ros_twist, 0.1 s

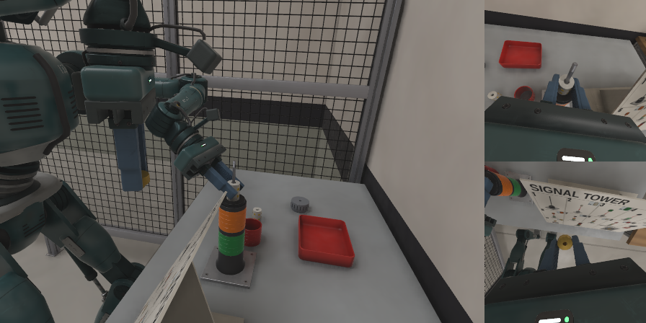R 484 -245 1084, 0 1 -100, 37 -93 -1, 27. L 559 -23 965, 79 -18 -58, -22 -98 0, 24. Base. Camera 657 -506 1217, -16 92 -36, 98 19 5

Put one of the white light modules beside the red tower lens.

right_twist: {linear: {x: 0.000, y: 0.000, z: 0.000}, angular: {x: 0.00, y: 0.00, z: 0.00}}
right_gripper: {position: 0.000}
left_twist: {linear: {x: 0.000, y: 0.000, z: 0.090}, angular: {x: 0.00, y: 0.00, z: 0.00}}
left_gripper: {position: 0.013}
cmd_vel: {linear: {x: 0.000, y: 0.000}, angular: {z: 0.00}}
